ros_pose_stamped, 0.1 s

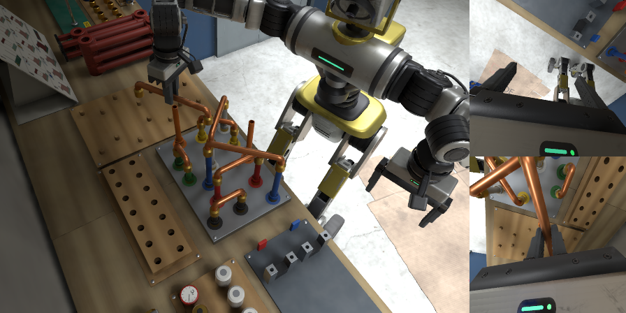R 418 -262 1026, 8 2 -100, 96 27 9, 15. L 320 310 1043, 0 0 -100, 0 -100 0, 110. Base. Camera 827 283 1682, -46 -37 -81, -66 75 4
right_pose: {position: {x: 0.4184, y: -0.2625, z: 1.0261}, orientation: {x: 0.603, y: 0.797, z: 0.034, w: 0.027}}
right_gripper: {position: 0.0145}
left_pose: {position: {x: 0.3200, y: 0.3099, z: 1.0432}, orientation: {x: -1.000, y: 0.000, z: 0.000, w: 0.000}}
left_gripper: {position: 0.1100}
base: {forward: 0.0000, left: 0.0000, turn_left: 0.000}

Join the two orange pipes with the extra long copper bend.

right_pose: {position: {x: 0.3896, y: -0.2176, z: 1.0401}, orientation: {x: 0.556, y: 0.830, z: 0.036, w: 0.025}}
right_gripper: {position: 0.0000}
left_pose: {position: {x: 0.3200, y: 0.3100, z: 1.0433}, orientation: {x: -1.000, y: 0.000, z: 0.000, w: 0.000}}
base: {forward: -0.0001, left: -0.0001, turn_left: 0.000}
